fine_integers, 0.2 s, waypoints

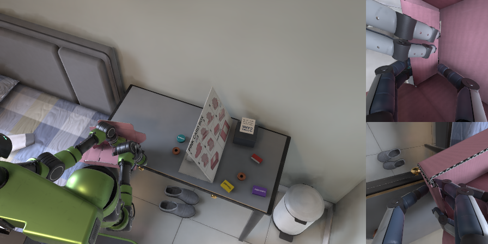R 530 -144 38, 30 25 -92, 19 93 31, 8, tips 0 -4 142, 12 18 146, -12 23 149. L 584 -123 50, 3 -79 -61, 9 61 -78, 37, tips 0 29 145, 12 -27 146, -12 -24 146. Base. Camera -199 -528 1633, 54 10 -84, 20 -98 1
53041,-14449,3835,3348,28174,4114,808,0,-444,14160,1152,1826,14609,-1152,2323,14853,58437,-12321,4967,1095,27630,-13472,3734,0,2907,14523,1151,-2660,14640,-1152,-2415,14596,0,0,0

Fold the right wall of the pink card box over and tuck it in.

53058,-14555,3874,3399,28145,4088,418,0,-544,14160,1152,1626,14509,-1151,1581,14658,58338,-12289,5126,1115,27626,-13482,3732,0,2919,14598,1151,-2505,14623,-1151,-2615,14597,-10,-5,-1
